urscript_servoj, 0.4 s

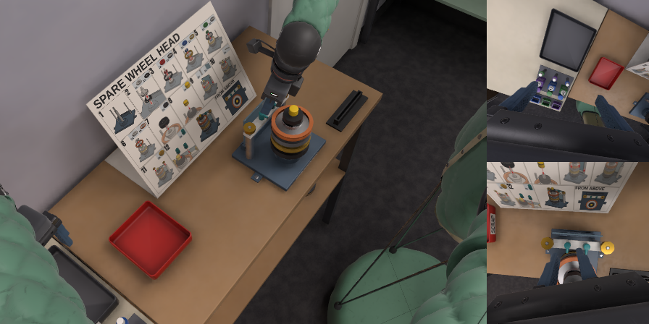R joints 88 32 -97 129 -112 85 91, 586 14 1051, 26 3 -97, 13 -99 0, 33. L joints -30 117 20 101 111 -73 19, 709 593 1185, 0 0 -100, 0 -100 0, 110. Torso joints 774. Camera 298 659 1903, 26 -47 -84, -88 -47 -1
servoj([1.5405, 0.5500, -1.6897, 2.2458, -1.9470, 1.4846, 1.5953]) # right
rq_move(179) # right
servoj([-0.5273, 2.0489, 0.3437, 1.7593, 1.9414, -1.2746, 0.3395]) # left
rq_move(0) # left
set_torso([0.774])

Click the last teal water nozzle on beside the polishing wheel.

servoj([1.5895, 0.5283, -1.6368, 2.3279, -1.8670, 1.5474, 1.6850]) # right
rq_move(128) # right
servoj([-0.5247, 2.0495, 0.3444, 1.7585, 1.9429, -1.2778, 0.3389]) # left
set_torso([0.772])
